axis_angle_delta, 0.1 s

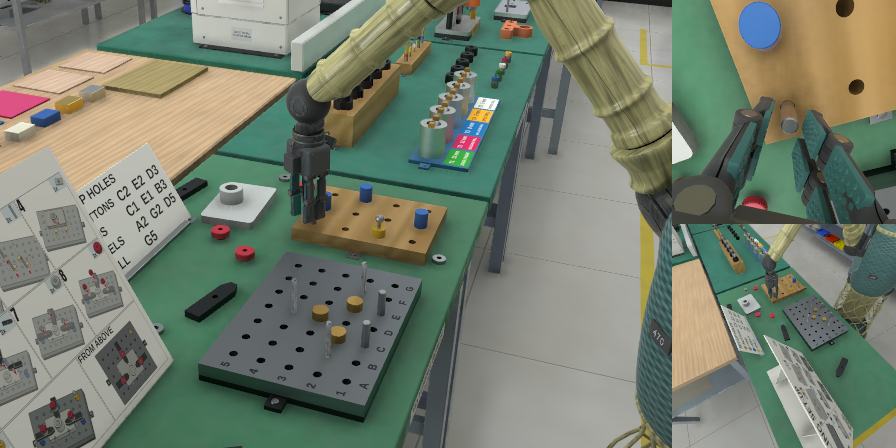R 689 -526 68, -1 1 -100, -50 86 1, 29. Base. Camera 842 889 815, -13 -87 -48, -99 13 3

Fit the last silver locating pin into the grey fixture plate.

position: 0.0 0.0 0.1; gripper: 0.7
base: 0.0 0.0 0.0
